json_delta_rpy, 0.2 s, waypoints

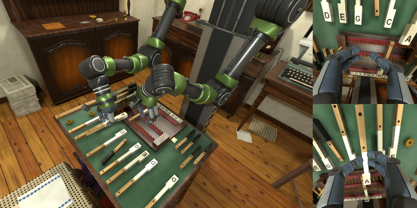R 638 -74 857, 1 -1 -100, -7 -100 1, 6, tips 0 -11 143, 12 11 146, -12 11 146. L 521 40 894, -2 5 -100, -1 -100 -5, 21, tips 0 20 146, 12 -18 147, -12 -19 147. Base. Camera 869 364 1397, -58 -47 -66, -70 71 11

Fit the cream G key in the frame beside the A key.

{"right": {"position": {"x": -57.9, "y": 15.9, "z": 11.3}, "rotation": {"roll": 0.6, "pitch": 0.1, "yaw": -0.6}, "grip": 0.00, "thumb": {"thumb_x": 0.0, "thumb_y": 26.0, "thumb_z": -14.9}, "index": {"index_x": 0.0, "index_y": -22.1, "index_z": -10.8}, "middle": {"middle_x": 0.0, "middle_y": -22.1, "middle_z": -10.8}}, "left": {"position": {"x": 42.8, "y": 31.1, "z": 0.3}, "rotation": {"roll": 1.8, "pitch": -0.2, "yaw": 0.0}, "grip": 0.16, "thumb": {"thumb_x": 0.0, "thumb_y": 0.4, "thumb_z": 0.0}, "index": {"index_x": 0.0, "index_y": 0.1, "index_z": 0.4}, "middle": {"middle_x": 0.0, "middle_y": 0.1, "middle_z": 0.4}}, "base": {"forward": 0.0, "left": -0.2, "turn_left": 0.0}}
